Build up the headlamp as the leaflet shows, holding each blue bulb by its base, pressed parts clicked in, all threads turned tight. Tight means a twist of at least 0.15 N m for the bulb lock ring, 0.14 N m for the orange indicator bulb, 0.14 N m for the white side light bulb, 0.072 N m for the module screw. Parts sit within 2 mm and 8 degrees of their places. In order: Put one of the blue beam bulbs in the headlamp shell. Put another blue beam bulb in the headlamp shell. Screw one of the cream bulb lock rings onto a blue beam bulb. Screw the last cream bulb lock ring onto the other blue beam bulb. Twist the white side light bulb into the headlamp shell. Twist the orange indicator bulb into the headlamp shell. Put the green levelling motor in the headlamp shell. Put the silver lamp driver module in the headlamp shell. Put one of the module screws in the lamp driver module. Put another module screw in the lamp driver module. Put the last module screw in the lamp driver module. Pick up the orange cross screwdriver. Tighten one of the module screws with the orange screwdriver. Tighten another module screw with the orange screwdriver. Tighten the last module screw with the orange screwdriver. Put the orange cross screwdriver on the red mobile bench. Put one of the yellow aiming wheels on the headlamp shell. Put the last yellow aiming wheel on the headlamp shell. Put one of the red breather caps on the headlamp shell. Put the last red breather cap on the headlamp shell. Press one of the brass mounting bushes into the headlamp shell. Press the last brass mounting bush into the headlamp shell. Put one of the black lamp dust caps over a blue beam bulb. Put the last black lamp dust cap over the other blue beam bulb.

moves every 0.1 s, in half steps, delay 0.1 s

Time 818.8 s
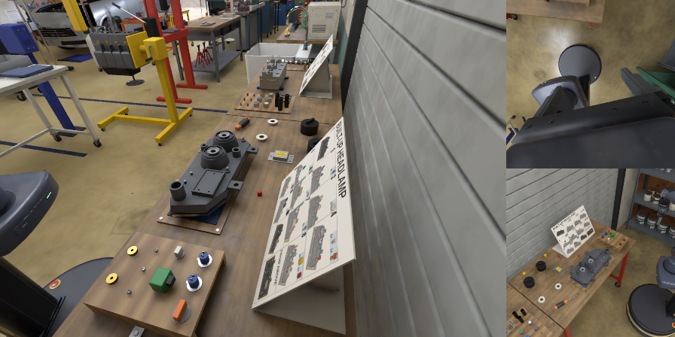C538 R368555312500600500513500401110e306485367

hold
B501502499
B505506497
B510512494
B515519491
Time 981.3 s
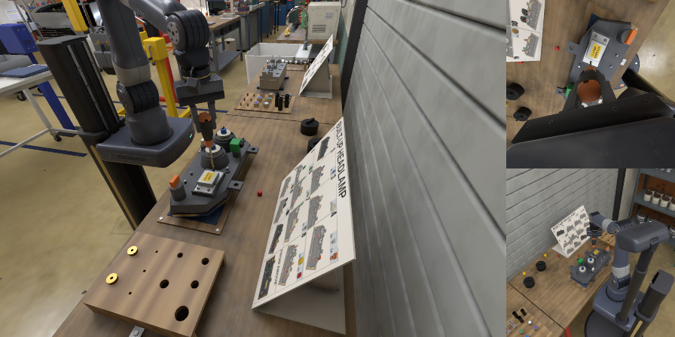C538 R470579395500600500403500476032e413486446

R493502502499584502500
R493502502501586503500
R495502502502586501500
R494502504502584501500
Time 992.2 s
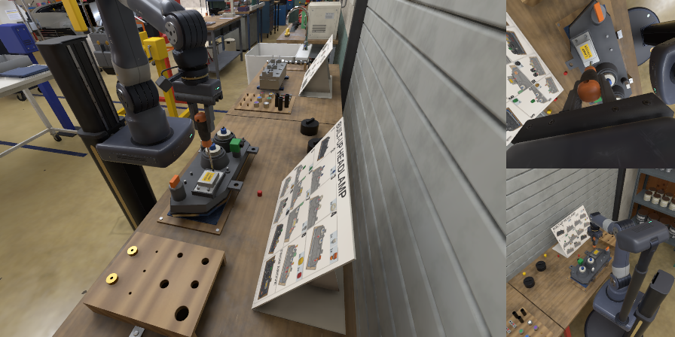C538 R469579395500600499415501553032e412486447

R493510506502586501500
R495510507502588501500
R497508507504586501500
R497504507504586501500
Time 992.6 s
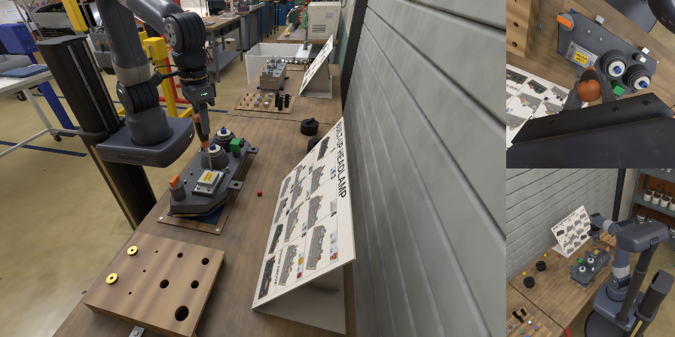C538 R468580396500600498464501593032e411486448

R499504508504586501500
R499504508504588500500
R499504508504586500500
R501504509504580500500
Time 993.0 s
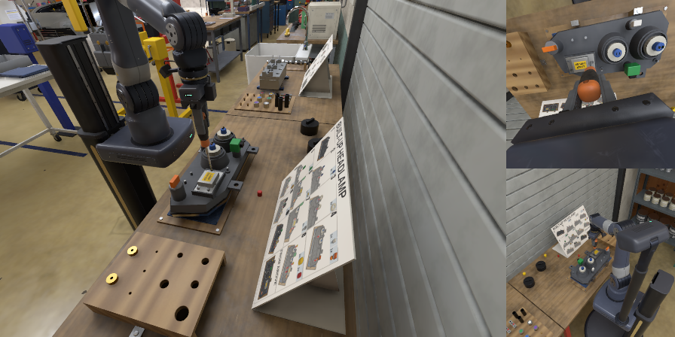C538 R468580397500600498527502596032e411486448

R502504507504550500500
R502504505505520498500
hold
hold
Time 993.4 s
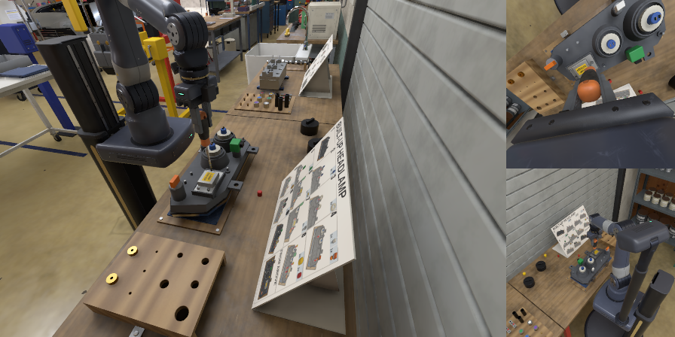C538 R468580397499600498547502588032e411486448

R501496503
R501492503503494497500
R500492500503458497500
R498496495501418498500
R498498495500398500500
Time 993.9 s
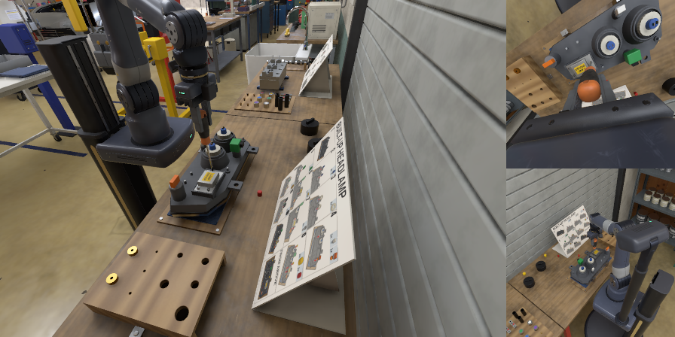C538 R468579397500600500527500596032e411486448

R498500495500392500500
R500500494500392500500
R502500494500396500500
R502500494500396500500
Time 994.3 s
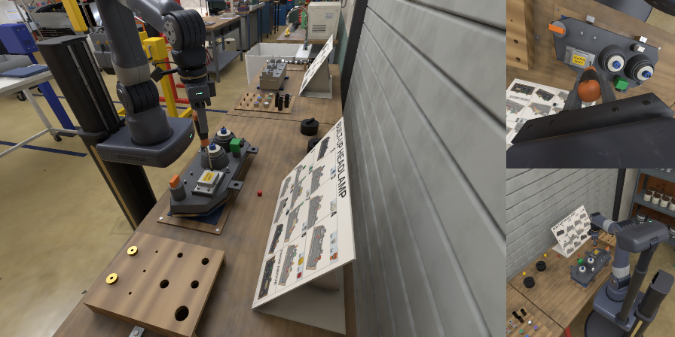C538 R468579396500600500448500586032e412486447

R502498494500396500500
R504498495500392500500
R505498498500394500500
R504500500500396500500
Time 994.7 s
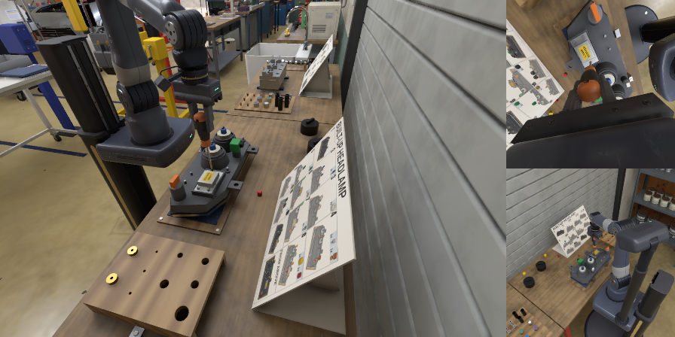C538 R469579395499600500402499522032e413486447

R504500500500396500500
R506500502500394500500
R506500502500394500500
R503500503500396500500
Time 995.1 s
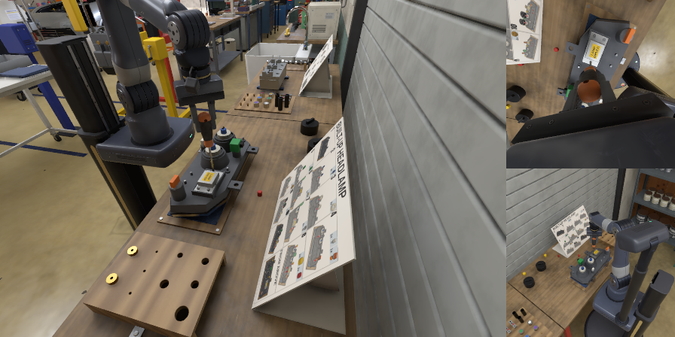C538 R470579395500600500416499445032e413486446

R503500503500400500500
R501504503501438498500
R500510500501478498500
hold
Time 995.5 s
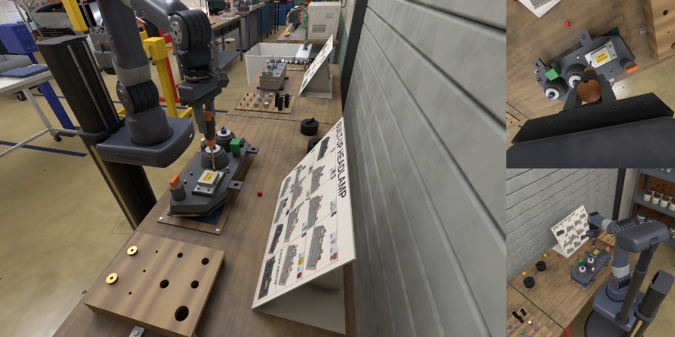C538 R471579396500600500459500409032e413486446

hold
R498510499500538500500
R496510499500574500500
R494512498500586500500
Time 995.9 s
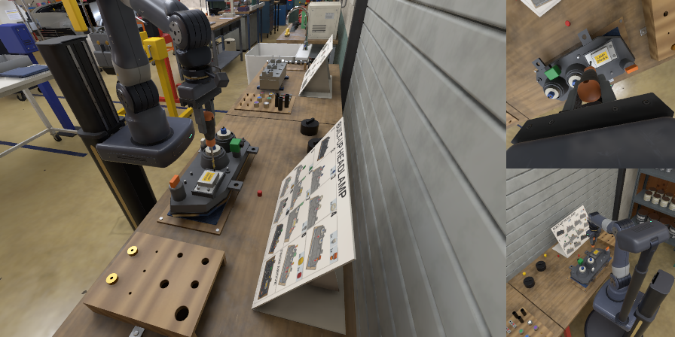C538 R471579396500600499444500417032e413486446

R494512498502582501500
R496512499502564501500
R496512499501544503500
R496512500499534502500
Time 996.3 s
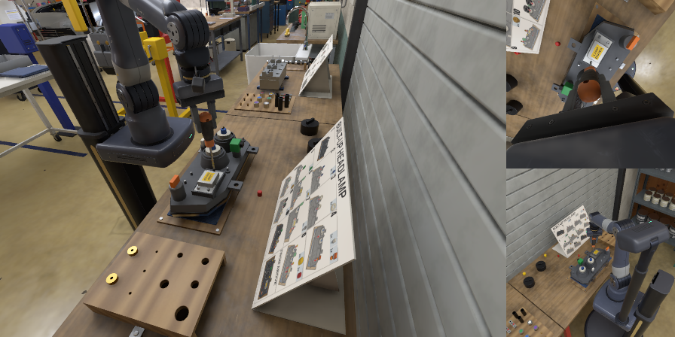C538 R470579395501600500411500455032e413486446

R496512500499530502500
R496512500501530503500
R496512499501530503500
R496512500501530503500
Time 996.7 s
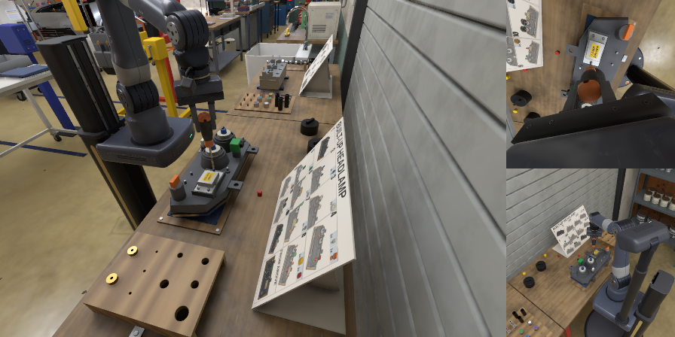C538 R470579395501600500403500476032e413486446

R496512500501530503500
R496512500501532503500
R495512502501530503500
R495512502501530503500
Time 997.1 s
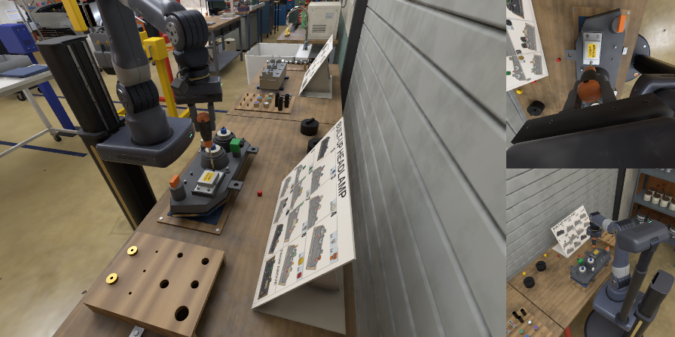C538 R470579395501600500400501498032e413486447

R495512502501534503500
R493512502501554503500
R493512502501572503500
R495512502501562503500
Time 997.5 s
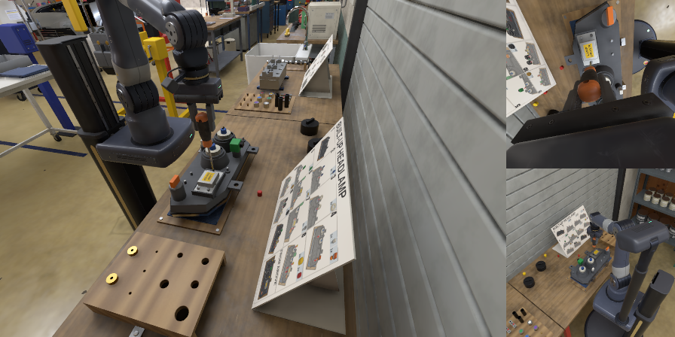C538 R469579395501600499405501530032e412486447

R495512502501542503500
R499506504502532501500
R497504503502530501500
R497504503502530501500
